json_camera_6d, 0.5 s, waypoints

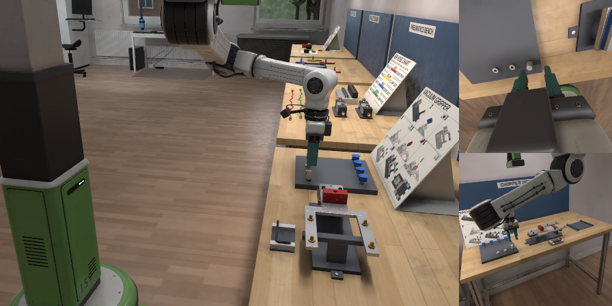R 244 17 1175, -2 94 35, -17 34 -92, 37. Base. Camera 528, 2 -93 -36
{"arm": {"position": [0.244, 0.017, 1.175], "rotation": [0.985, 0.075, -0.157, -0.173, 0.344, -0.923], "gripper": 0.037}, "base": [0.000, 0.000, 0.000]}

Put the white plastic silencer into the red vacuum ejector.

{"arm": {"position": [0.243, 0.025, 1.195], "rotation": [0.986, 0.076, -0.146, -0.164, 0.351, -0.922], "gripper": 0.037}, "base": [0.000, 0.000, 0.000]}
